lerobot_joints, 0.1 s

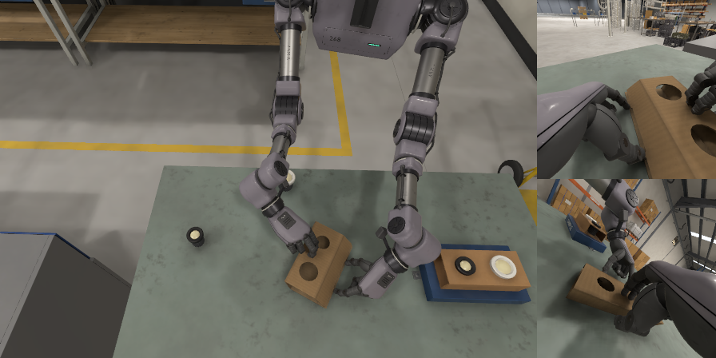R joints 41 -10 67 42 -71 -56, 681 -17 945, 21 36 -91, 45 79 42, 36, tips 15 21 124, 23 72 125, 5 74 125, -11 40 66, -27 37 59. L joints 55 -2 38 36 -62 -2, 728 110 911, -14 -57 -81, -99 15 6, 48, tips 16 -4 125, 24 -90 126, 5 -44 69, -11 -41 61, -27 -38 55. Torso joints 470. Base. Camera 1021 -29 1777, -53 -15 -83, -26 97 0
{"right_j1.pos": 40.8, "right_j2.pos": -10.0, "right_j3.pos": 67.1, "right_j4.pos": 42.3, "right_j5.pos": -71.2, "right_j6.pos": -56.3, "right_grip.pos": 38, "right_thumb_x.pos": 14.7, "right_thumb_y.pos": 21.4, "right_thumb_z.pos": 124.1, "right_index_x.pos": 22.7, "right_index_y.pos": 72.1, "right_index_z.pos": 125.5, "right_middle_x.pos": 5.0, "right_middle_y.pos": 73.6, "right_middle_z.pos": 125.5, "right_ring_x.pos": -11.3, "right_ring_y.pos": 40.3, "right_ring_z.pos": 66.0, "right_little_x.pos": -27.0, "right_little_y.pos": 37.3, "right_little_z.pos": 59.5, "left_j1.pos": 54.9, "left_j2.pos": -2.3, "left_j3.pos": 37.6, "left_j4.pos": 35.8, "left_j5.pos": -62.0, "left_j6.pos": -2.5, "left_grip.pos": 50, "left_thumb_x.pos": 16.4, "left_thumb_y.pos": -3.8, "left_thumb_z.pos": 124.8, "left_index_x.pos": 24.4, "left_index_y.pos": -90.0, "left_index_z.pos": 125.7, "left_middle_x.pos": 5.0, "left_middle_y.pos": -43.7, "left_middle_z.pos": 69.4, "left_ring_x.pos": -11.5, "left_ring_y.pos": -40.6, "left_ring_z.pos": 61.4, "left_little_x.pos": -27.3, "left_little_y.pos": -38.5, "left_little_z.pos": 55.4, "t1.pos": 470.4, "forward.pos": 0.0, "left.pos": 0.0, "turn_left.pos": 0.0}

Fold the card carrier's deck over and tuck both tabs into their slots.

{"right_j1.pos": 40.6, "right_j2.pos": -10.0, "right_j3.pos": 66.8, "right_j4.pos": 41.9, "right_j5.pos": -71.2, "right_j6.pos": -56.3, "right_grip.pos": 38, "right_thumb_x.pos": 14.8, "right_thumb_y.pos": 21.3, "right_thumb_z.pos": 124.1, "right_index_x.pos": 22.4, "right_index_y.pos": 72.7, "right_index_z.pos": 124.9, "right_middle_x.pos": 5.0, "right_middle_y.pos": 73.9, "right_middle_z.pos": 126.4, "right_ring_x.pos": -11.2, "right_ring_y.pos": 40.3, "right_ring_z.pos": 65.4, "right_little_x.pos": -27.0, "right_little_y.pos": 37.3, "right_little_z.pos": 59.6, "left_j1.pos": 53.8, "left_j2.pos": -2.4, "left_j3.pos": 38.8, "left_j4.pos": 35.4, "left_j5.pos": -62.3, "left_j6.pos": -2.0, "left_grip.pos": 54, "left_thumb_x.pos": 15.1, "left_thumb_y.pos": -0.8, "left_thumb_z.pos": 124.4, "left_index_x.pos": 24.9, "left_index_y.pos": -91.9, "left_index_z.pos": 125.5, "left_middle_x.pos": 5.0, "left_middle_y.pos": -43.7, "left_middle_z.pos": 72.1, "left_ring_x.pos": -11.4, "left_ring_y.pos": -40.5, "left_ring_z.pos": 64.1, "left_little_x.pos": -27.3, "left_little_y.pos": -37.3, "left_little_z.pos": 57.9, "t1.pos": 469.8, "forward.pos": 0.0, "left.pos": 0.1, "turn_left.pos": 0.0}
